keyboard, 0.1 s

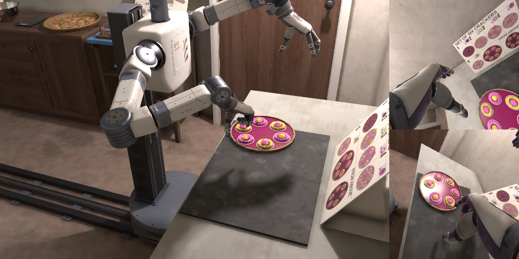R 113 750 1148, 0 100 0, 79 0 61, 54, tips 15 -1 124, 15 94 125, 6 43 74, -10 40 66, -21 39 59. L 340 539 1306, 0 100 0, -93 0 38, 96, tips 15 12 123, 21 -106 124, 4 -106 125, -13 -107 122, -28 -104 102. Base. Camera 894, -3 54 84, 100 6 0

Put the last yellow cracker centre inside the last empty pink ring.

esc
